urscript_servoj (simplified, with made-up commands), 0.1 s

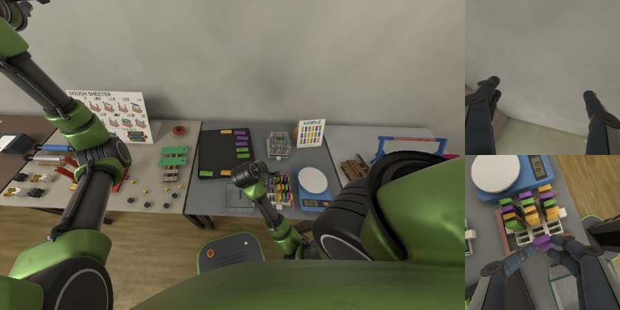R joints -25 -14 136 -50 -105 -156, 330 -237 110, -20 -40 -89, -87 49 -3, 19, tips 0 -19 145, 12 20 147, -12 14 145. L joints 11 63 114 -4 -110 -7, 714 346 728, 94 17 28, 26 16 -95, 126, tips 0 75 145, 12 -74 147, -12 -74 147. Torso joints 589. Base. Head -14 57. Camera 101 -16 782, 53 -13 -84, -24 -97 0
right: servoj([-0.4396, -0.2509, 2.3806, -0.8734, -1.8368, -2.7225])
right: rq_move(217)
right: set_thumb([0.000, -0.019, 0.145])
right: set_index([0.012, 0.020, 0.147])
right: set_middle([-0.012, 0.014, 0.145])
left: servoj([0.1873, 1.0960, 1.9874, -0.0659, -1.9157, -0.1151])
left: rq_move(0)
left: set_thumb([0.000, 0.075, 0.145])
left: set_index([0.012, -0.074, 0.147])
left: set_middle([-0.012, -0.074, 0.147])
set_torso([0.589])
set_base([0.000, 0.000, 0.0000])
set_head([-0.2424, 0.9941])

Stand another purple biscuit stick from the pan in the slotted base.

right: servoj([-0.5519, -0.3062, 2.3245, -1.0725, -1.8859, -2.7413])
right: rq_move(248)
right: set_thumb([0.000, -0.014, 0.143])
right: set_index([0.012, 0.012, 0.144])
left: servoj([0.1872, 1.0957, 1.9860, -0.0659, -1.9146, -0.1151])
set_head([-0.2397, 0.9936])
